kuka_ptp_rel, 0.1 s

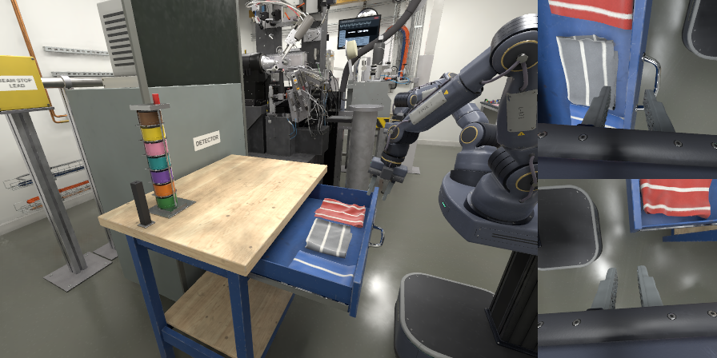R joints 55 38 86 120 -51 66 -37, 372 -145 933, 8 24 -97, 100 0 9, 24. L joints 13 20 22 124 -51 38 -44, 403 199 864, 21 0 -98, -98 0 -21, 41. Torso joints 456. Base. Camera 384 1070 1247, 42 -83 -37, -90 -44 -3

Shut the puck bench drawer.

R: PTP_REL {A1 0.09, A2 -0.06, A3 0.10, A4 0.08, A5 0.03, A6 -0.02, A7 0.02}
L: PTP_REL {A1 0.00, A2 -0.08, A3 0.01, A4 0.08, A5 0.00, A6 -0.03, A7 0.02}
L: GRIP(34.7)
SET_base({forward -2.6, left 0.7, turn_left -0.04})
